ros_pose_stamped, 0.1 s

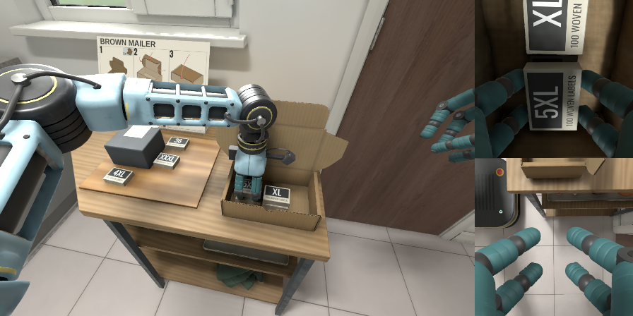R 470 -268 237, 0 39 -92, 100 0 0, 21, tips 19 -19 131, 19 19 131, -19 19 131, -19 -19 131. L 469 53 45, 0 0 -100, -100 -1 0, 40, tips 19 27 131, 19 -29 131, -19 -29 131, -19 28 131. Base. Head 11 43. Camera 135 15 458, 72 15 -68, 20 -98 0
right_pose: {position: {x: 0.4704, y: -0.2677, z: 0.2366}, orientation: {x: -0.692, y: -0.694, z: -0.142, w: 0.142}}
right_gripper: {position: 0.0212}
right_thumb: {thumb_x: 0.0186, thumb_y: -0.0187, thumb_z: 0.1311}
right_index: {index_x: 0.0186, index_y: 0.0187, index_z: 0.1313}
right_middle: {middle_x: -0.0186, middle_y: 0.0187, middle_z: 0.1312}
right_ring: {ring_x: -0.0186, ring_y: -0.0186, ring_z: 0.1313}
left_pose: {position: {x: 0.4691, y: 0.0533, z: 0.0452}, orientation: {x: 0.710, y: -0.704, z: -0.002, w: 0.000}}
left_gripper: {position: 0.0402}
left_thumb: {thumb_x: 0.0186, thumb_y: 0.0273, thumb_z: 0.1305}
left_index: {index_x: 0.0186, index_y: -0.0292, index_z: 0.1308}
left_middle: {middle_x: -0.0186, middle_y: -0.0286, middle_z: 0.1307}
left_ring: {ring_x: -0.0186, ring_y: 0.0278, ring_z: 0.1310}
base: {forward: 0.0000, left: 0.0000, turn_left: 0.000}
head: {pan: 0.201, tilt: 0.749}

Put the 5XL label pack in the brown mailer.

right_pose: {position: {x: 0.4700, y: -0.2677, z: 0.2368}, orientation: {x: -0.692, y: -0.694, z: -0.142, w: 0.142}}
right_gripper: {position: 0.0216}
right_index: {index_x: 0.0186, index_y: 0.0190, index_z: 0.1313}
right_middle: {middle_x: -0.0186, middle_y: 0.0190, middle_z: 0.1313}
right_ring: {ring_x: -0.0186, ring_y: -0.0190, ring_z: 0.1314}
left_pose: {position: {x: 0.4689, y: 0.0532, z: 0.0347}, orientation: {x: 0.710, y: -0.705, z: 0.000, w: 0.000}}
left_gripper: {position: 0.0253}
left_thumb: {thumb_x: 0.0186, thumb_y: 0.0176, thumb_z: 0.1283}
left_index: {index_x: 0.0186, index_y: -0.0132, index_z: 0.1273}
left_middle: {middle_x: -0.0186, middle_y: -0.0136, middle_z: 0.1271}
left_ring: {ring_x: -0.0186, ring_y: 0.0122, ring_z: 0.1266}
base: {forward: -0.0001, left: 0.0001, turn_left: 0.000}
